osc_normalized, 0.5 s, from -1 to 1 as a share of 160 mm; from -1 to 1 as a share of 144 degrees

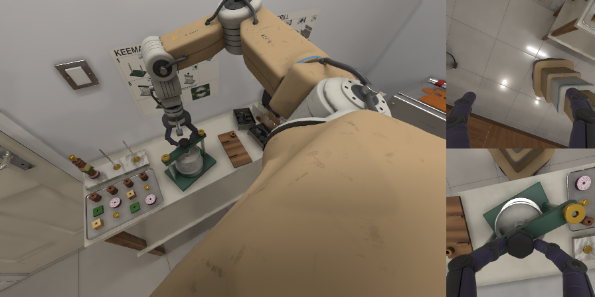R 406 -309 196, 0 0 -100, 65 76 0, 36, tips 0 -27 146, 0 25 146. L 346 419 345, 0 0 -100, 0 -100 0, 126, tips 0 75 146, 0 -74 147. Base. Head -56 52. Camera 57 -62 661, 34 -51 -79, -83 -56 0

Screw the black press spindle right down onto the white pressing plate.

[-0.003, -0.002, -0.003, 0.000, 0.000, 0.000, 0.28, 0.000, -0.030, 0.002, 0.000, 0.029, 0.001, 0.000, -0.002, 0.001, 0.000, 0.000, 0.000, -1.00, 0.000, 0.000, 0.000, 0.000, 0.000, 0.000, 0.000, 0.000, 0.000, 0.000, 0.000]
